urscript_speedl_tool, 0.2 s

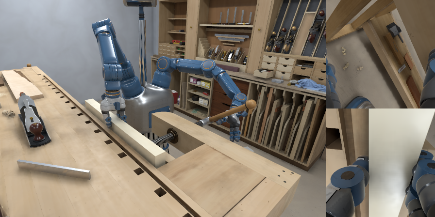R -215 405 799, -5 100 -4, 76 7 65, 37, tips 0 -19 122, 12 41 126, -16 40 126. L 340 507 918, -47 47 -75, -69 -72 -2, 115, tips 0 69 117, 15 -71 117, -15 -71 117. Camera 1360, 1 39 92, 100 -1 0

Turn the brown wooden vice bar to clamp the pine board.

speedl(in_tool([0.000, -0.002, -0.001, 0.00, 0.00, 0.00]), a=5) # right
rq_move(206) # right
set_thumb([0.000, 0.000, 0.000]) # right
set_index([0.000, 0.000, 0.000]) # right
set_middle([0.000, 0.000, 0.000]) # right
speedl(in_tool([-0.031, 0.178, -0.115, 0.00, 0.00, 0.00]), a=5) # left
rq_move(0) # left
set_thumb([0.000, 0.004, -0.006]) # left
set_index([0.000, 0.000, 0.000]) # left
set_middle([0.000, 0.000, 0.000]) # left
